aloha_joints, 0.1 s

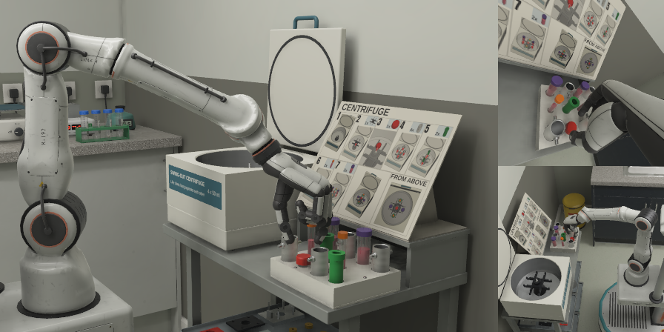R joints 28 -5 122 -19 32 9, 525 -248 113, 0 0 -100, 80 -60 0, 23, tips 21 36 177, 22 98 178, 9 62 105, -14 57 94, -30 56 85. Torso joints 345. Base. Camera -341 -1316 531, 55 81 -19, 83 -56 0
[0.494, -0.093, 2.123, -0.333, 0.553, 0.153, 0.17, 0.021, 0.036, 0.177, 0.022, 0.098, 0.178, 0.009, 0.062, 0.105, -0.014, 0.057, 0.094, -0.030, 0.056, 0.085, 0.345, 0.000, 0.000, 0.000]

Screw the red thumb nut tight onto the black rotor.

[0.494, -0.091, 2.128, -0.333, 0.545, 0.158, 0.17, 0.022, 0.035, 0.177, 0.022, 0.098, 0.178, 0.009, 0.062, 0.106, -0.014, 0.057, 0.094, -0.030, 0.056, 0.085, 0.344, 0.000, 0.000, 0.000]
